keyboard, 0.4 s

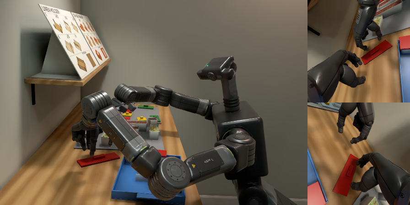R -181 450 1010, 0 100 0, -86 0 -52, 56, tips 15 10 125, 24 81 126, 6 82 126, -10 42 58, -22 41 52. L -201 417 881, 0 100 0, 54 0 -84, 36, tips 15 -21 125, 24 -72 125, 6 -73 126, -10 -40 66, -21 -39 59. Base. Camera 1365, 2 25 97, 100 -7 0

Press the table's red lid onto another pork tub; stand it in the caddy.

R> d36 r9 w87 e4 z11 thumb 0 -1 0 index 0 2 0 middle 0 1 0 ring 0 -2 4 little 1 -1 4 L> d7 f35 w72 x1
